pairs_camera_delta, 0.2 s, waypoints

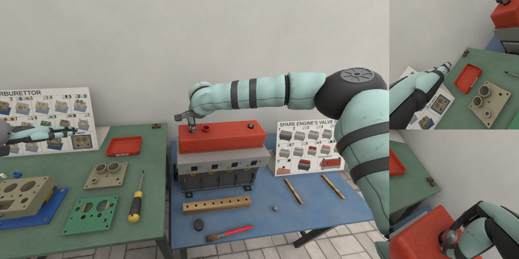R -13 -7 590, 0 77 64, -27 -61 74, 12, tips 12 22 104, 13 57 105, 6 37 53. L -375 66 393, -2 78 63, -9 63 -77, 25, tips 46 -87 63, 22 -120 81, 4 -129 86. Base. Head -7 34. Camera 1412, 1 -77 -63

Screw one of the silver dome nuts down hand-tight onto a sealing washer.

R: position x=+1 y=+0 z=+0 rotation rx=+0.3 ry=-21.6 rz=-17.1 grip=+1 thumb thumb_x=+0 thumb_y=-1 thumb_z=+0 index index_x=+1 index_y=+0 index_z=+0 middle middle_x=+0 middle_y=+0 middle_z=+0 | L: position x=+0 y=+0 z=+0 rotation rx=+0.0 ry=-0.1 rz=+0.1 grip=-1 thumb thumb_x=+0 thumb_y=+0 thumb_z=+0 | base forward=+0 left=+0 turn_left=+0.0
